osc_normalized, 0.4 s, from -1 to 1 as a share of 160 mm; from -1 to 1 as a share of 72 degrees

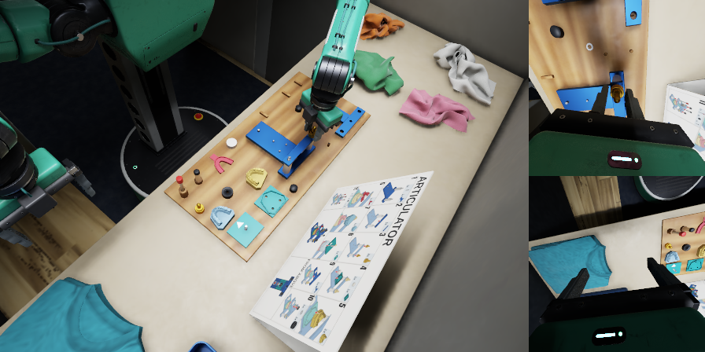R 429 -522 1085, 0 0 -100, 0 100 0, 110. L 604 56 906, 0 1 -100, 96 -28 0, 31. Base. Camera 805 -487 1612, -26 42 -87, 77 63 7

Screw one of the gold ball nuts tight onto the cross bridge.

[0.000, 0.000, 0.000, 0.000, 0.000, 0.000, -1.00, -0.001, 0.002, -0.002, 0.000, -0.008, 0.627, 0.43, 0.000, 0.000, 0.000]
